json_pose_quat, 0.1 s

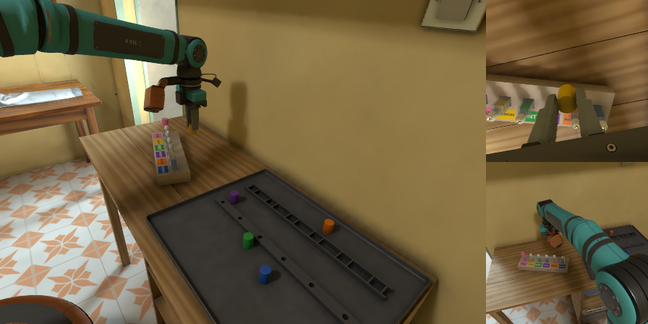R 746 102 918, 0 -1 -100, -8 -100 1, 23. Camera 289 -605 1278, 60 61 -51, 73 -68 5
{"arm": {"position": [0.746, 0.102, 0.918], "rotation": [0.004, 0.999, -0.040, -0.002], "gripper": 0.023}}

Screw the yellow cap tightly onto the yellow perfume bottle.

{"arm": {"position": [0.738, 0.174, 0.918], "rotation": [0.000, 1.000, 0.010, 0.002], "gripper": 0.018}}
